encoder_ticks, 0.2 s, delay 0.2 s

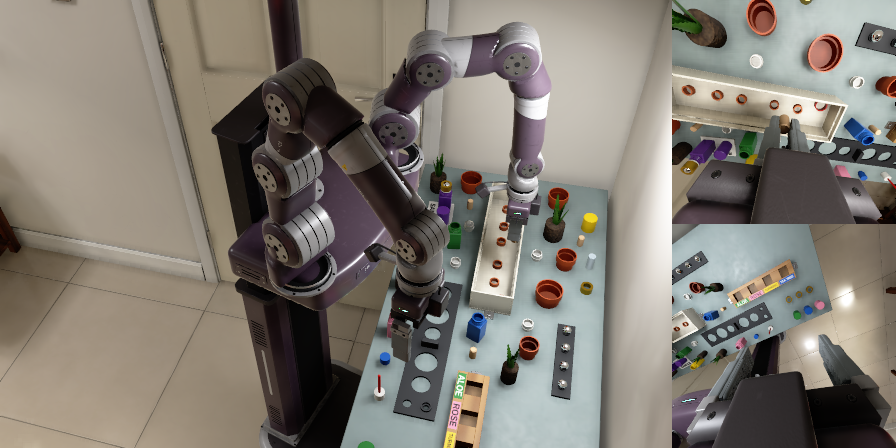R joints 13 -3 7 123 0 52 -13, 329 -251 1228, 0 0 -100, 0 -100 0, 94. L joints 24 26 44 106 9 4 -18, 325 304 954, 1 -1 -100, 25 -97 1, 15. Torso joints 854. Base. Camera 622 -917 2210, -39 59 -71, 86 51 -5
2197,2018,2132,3450,2049,2640,1898,94,2322,2340,2544,3254,2146,2097,1843,15,854,0,0,2048

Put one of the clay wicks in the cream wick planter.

2196,2018,2132,3450,2048,2640,1899,94,2532,2375,2595,3179,2132,2087,1649,12,854,0,0,2048
